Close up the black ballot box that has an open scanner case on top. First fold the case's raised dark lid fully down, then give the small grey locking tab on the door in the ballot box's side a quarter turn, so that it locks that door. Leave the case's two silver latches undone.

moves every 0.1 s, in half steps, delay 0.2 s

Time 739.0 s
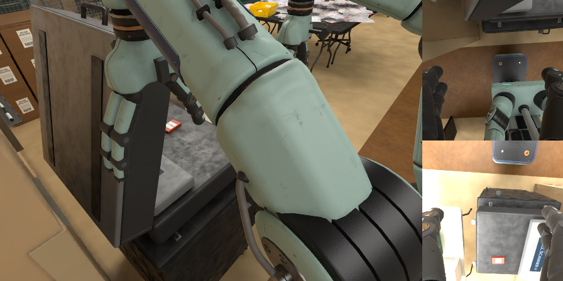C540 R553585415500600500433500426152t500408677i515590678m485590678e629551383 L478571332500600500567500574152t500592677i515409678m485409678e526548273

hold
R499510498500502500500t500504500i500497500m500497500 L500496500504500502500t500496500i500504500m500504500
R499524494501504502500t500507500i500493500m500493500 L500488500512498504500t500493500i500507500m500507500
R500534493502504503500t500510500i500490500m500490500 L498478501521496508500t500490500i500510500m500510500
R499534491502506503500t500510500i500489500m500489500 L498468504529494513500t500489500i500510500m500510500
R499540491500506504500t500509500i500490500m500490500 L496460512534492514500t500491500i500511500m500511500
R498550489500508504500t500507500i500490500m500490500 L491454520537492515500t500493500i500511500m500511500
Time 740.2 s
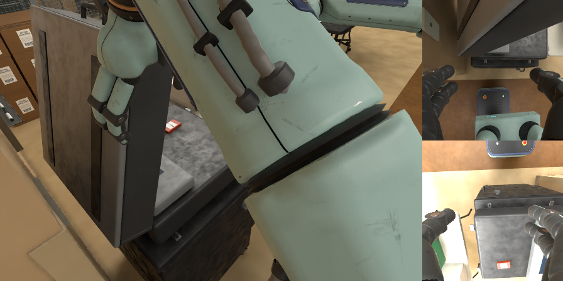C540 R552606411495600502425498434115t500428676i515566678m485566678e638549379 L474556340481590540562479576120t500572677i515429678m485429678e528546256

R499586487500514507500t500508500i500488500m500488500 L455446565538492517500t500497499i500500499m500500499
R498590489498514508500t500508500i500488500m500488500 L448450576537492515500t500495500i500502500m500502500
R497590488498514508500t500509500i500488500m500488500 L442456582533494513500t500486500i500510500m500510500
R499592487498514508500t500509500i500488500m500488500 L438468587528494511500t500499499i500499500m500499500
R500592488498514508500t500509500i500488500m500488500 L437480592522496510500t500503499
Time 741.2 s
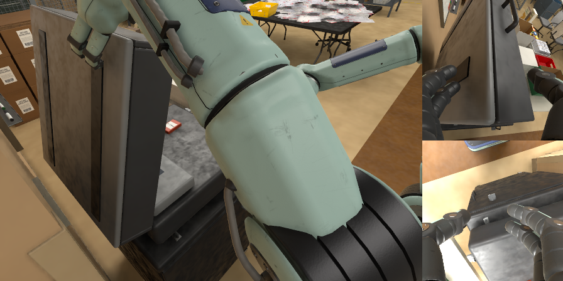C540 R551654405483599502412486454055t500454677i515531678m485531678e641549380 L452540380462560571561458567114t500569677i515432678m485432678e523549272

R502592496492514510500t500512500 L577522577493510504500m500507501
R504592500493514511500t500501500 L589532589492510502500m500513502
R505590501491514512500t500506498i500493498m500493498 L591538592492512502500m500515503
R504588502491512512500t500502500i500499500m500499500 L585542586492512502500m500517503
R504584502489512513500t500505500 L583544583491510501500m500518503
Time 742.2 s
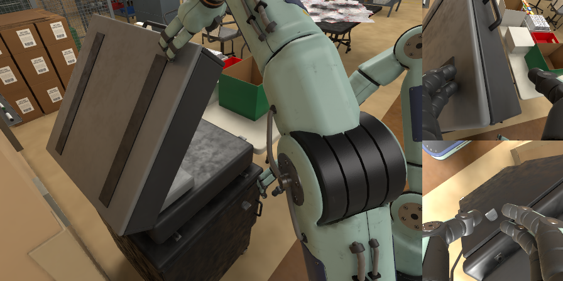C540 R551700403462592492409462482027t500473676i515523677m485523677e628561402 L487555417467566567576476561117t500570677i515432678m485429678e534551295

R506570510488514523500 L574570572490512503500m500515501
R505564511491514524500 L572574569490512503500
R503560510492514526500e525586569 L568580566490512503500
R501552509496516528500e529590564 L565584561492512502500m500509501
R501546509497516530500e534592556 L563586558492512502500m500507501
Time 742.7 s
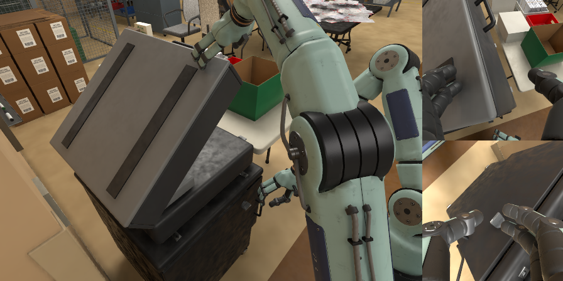C540 R552718406445583489417444498029t500473676i515525678m485525678e629580421 L505572435470571564582486555113t500569677i515432678m485437678e540556308

R501540509499516529500e537594550 L559590555490512503500m500506501
R501536506500516528500e539598544 L555592553490512503500m500504500
R499532505502516527500e540600539 L553596549490512503500m500503500
R498530504505518527500 L551598546491512505500m500502500
R498526504506518529500 L548602544490510503500m500501500
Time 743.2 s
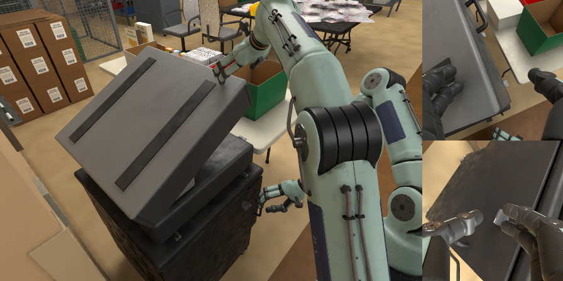C540 R551729408425566497434425510029t500473676i515525678m485525678e638603435 L520595449473575560588494547112t500569677i515432678m485438679e546562319

R498524501508518528500 L543604540490510503500m500500501
R496520500508520525500 L538604535490512503500m500499500
R493518500508520525500 L535604530491512505500m500499500
R492516498511520526500 L527598526493510504500m500499500
R493516497511520526500 L522586521494508501500m500498500
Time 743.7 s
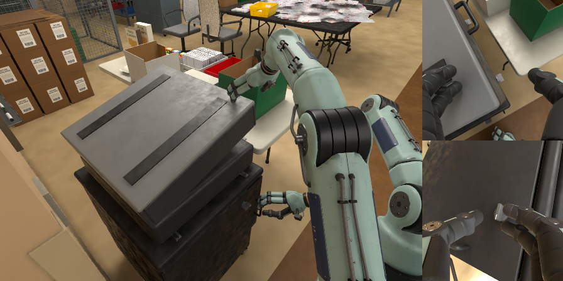C540 R550734409412546514456411515029t500473676i515525678m485525678e649632442 L532621459474579556592503538113t500569677i515432678m485436679e551571330

R492514495512520523500 L516566514494506501500m500498500
R491514496512520523500 L510548508497506502500m500498500
R492514495512520523500 L509534506498504501500m500497500
R492512495513520522500 L505526504497502499500
R491510494512520521500 L502522503497502499500m500497499
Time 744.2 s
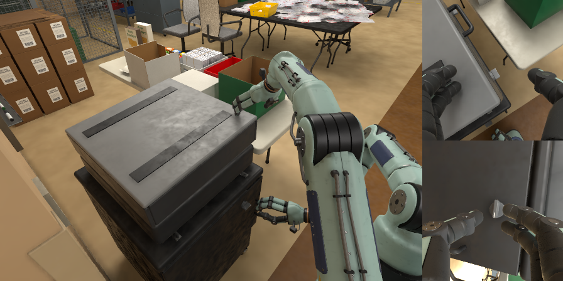C540 R548738409409523534479403511029t500473676i515525678m485525678e658664438 L537639463475581553594508532114t500569677i515432678m485434679e554579337

R490508495511518519500 L502518503
R492508495512516516500 L502514503
R492506495510514513500 L501514502
R495504496506510510500 L501512502
hold
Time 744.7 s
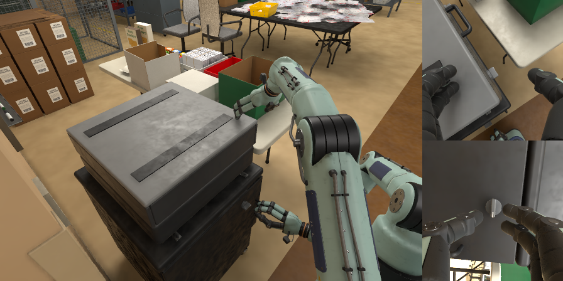C540 R546739408413504550497400502029t500473676i515525678m485525678e661690427 L538644464475582552595509531115t500569677i515432678m485431677e554581339

Lm500501501
hold
Lm500502501
R497500502t500502500i500499500m500499500 L497500499
R485500509500504500500t500504500i500496500m500496500 L500472496m500503501
R470500516500508500500t500504500 L502438487
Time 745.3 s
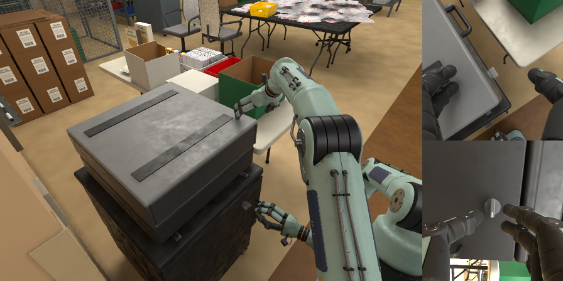C540 R545740407415500552500400500029t500473676i515525678m485525678e661696424 L538644464475581552595510531116t500569677i515432678m485430678e555581339

R461500521500508500500t500501500i500499500m500499500 L505412469m500501500
R461500524500506500500t500503499i500498499m500498499 L509412453
R466500521499504498500t500501500i500499500m500499500 L510430447m500499500
R474498516t500504500i500496500m500496500 L509452453
R487500510i500497501m500497501 L506476471
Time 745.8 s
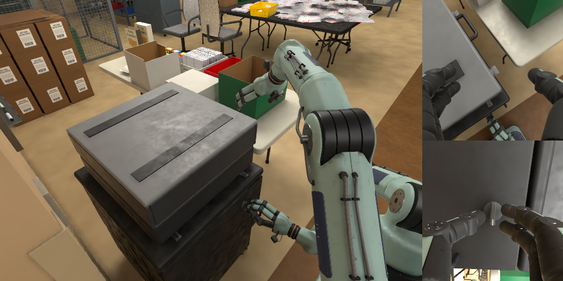C540 R537740413418500557501400500022t500477676i515522677m485522677e656699423 L540627457476581553595508531114t500569677i515432678m485433678e555574333

R495500503505500497500t500504501i500496501m500496501
R500500500523500484500t500504500i500496500m500496500 L500502500498500501500
R500500500546500468500t500504500i500495500m500499500 L498502501
R500500500569500451500t500505500i500499500
R500502500583500440500t500501499i500498499m500498499
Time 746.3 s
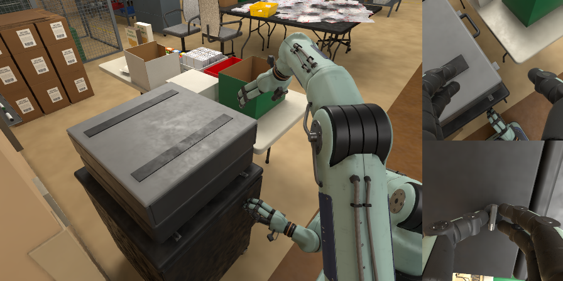C540 R535740414418500557492401489013t500483677i515518678m485518679e652699424 L541623452476582552595509530115t500569677i515432678m485432678e555567327

R498502501590502436500t500506497i500493497m500493498
R497500499592502435500t500511495i500488496m500489496
R497500499592500435500t500514494i500487495m500487495
R497500499588500437500
R497500499577500446500
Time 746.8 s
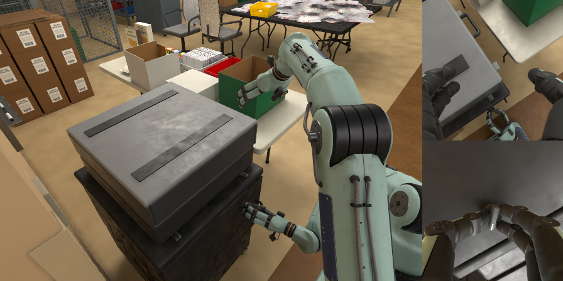C540 R535740414418500558449453428009t500484676i515518679m485514677e639691431 L541623452475582552595509530115t500569677i515432678m485432678e555568327

R497502499560500456500
R497502499537500473500 L500500500
R497502499518498487500t500513495m500493497
R498502501509498495500t500504497i500496498m500500499
Rt500490500i500508500m500513501
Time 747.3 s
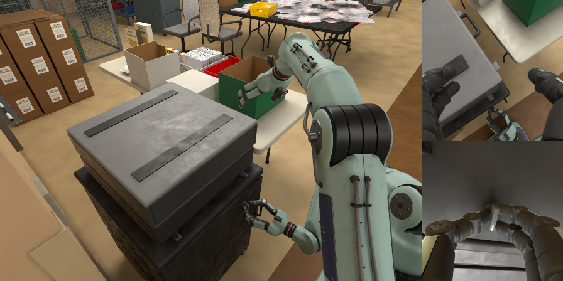C540 R535740414419500558443518420009t500484676i515517678m485513677e627685434 L541623452475582552595509530115t500569677i515432678m485432678e555568327

Rt500482501i500516500m500521502
Rt500479501i500517500m500520502
Rt500484501i500512500
R499500498t500494500i500505500m500505500
Rt500499500i500501500
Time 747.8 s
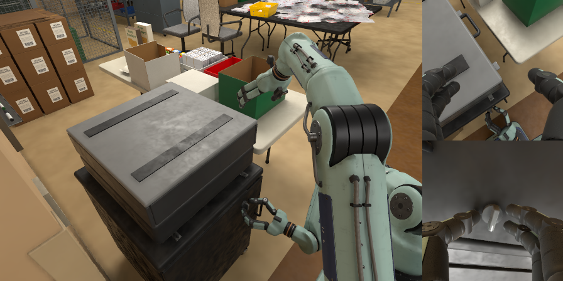C540 R535740414418500558443520420043t500466677i515532678m485532678e626684434 L540623452475582552595509531115t500569677i515432678m485432678e555568327

Rt500502500
R503500498t500499500i500502500m500503500
R512498493t500495500i500506500m500506500
R523498484t500491500i500509500m500509500
R539500476t500490500i500510500m500510500
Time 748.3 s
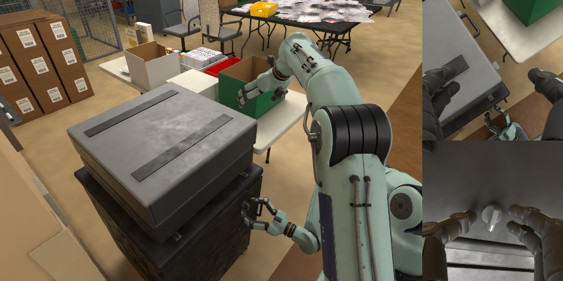C540 R535740414418500558444520420050t500463677i515535678m485536678e626685434 L541623452476582552595509530115t500569677i515432678m485432678e555568327

R554502470
R565500468
R567500468
R558500476
R542498484
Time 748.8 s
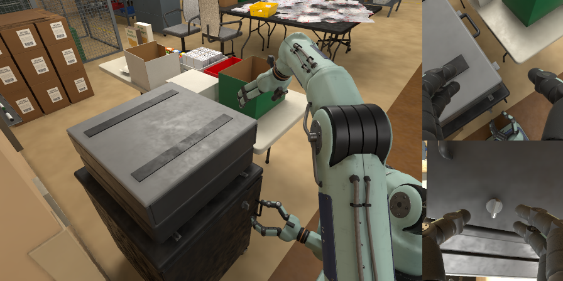C540 R548740407418500558444520420071t500452677i515546678m485546678e634688433 L541623452476582552595509530115t500569677i515432678m485432678e555568327

R521500492
hold
R500500500
hold
hold
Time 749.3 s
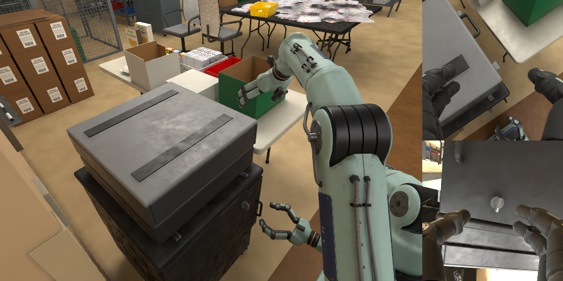C540 R556740404418500558444520420072t500452677i515546678m485546678e640690432 L541623452476582552595509530115t500569677i515432678m485432678e555568327

hold
hold
hold
hold
hold
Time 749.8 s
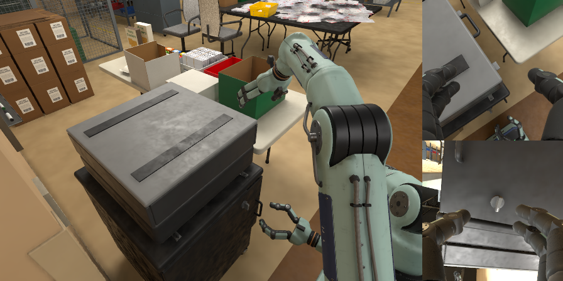C540 R556740404418500558444520420072t500452677i515546678m485546678e640690432 L541623452475582552595509530115t500569677i515432678m485432678e555568327

hold
hold
hold
hold
hold
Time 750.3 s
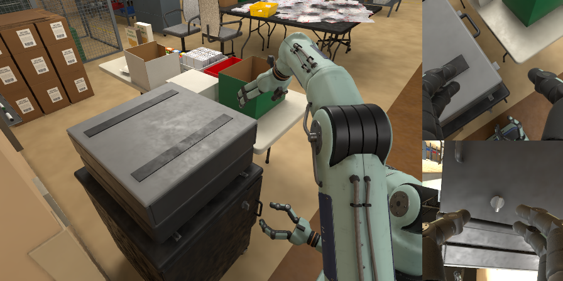C540 R556740404418500558444520420072t500452677i515546678m485546678e640690432 L541623452476582552595509530115t500569677i515432678m485432678e555568327

done
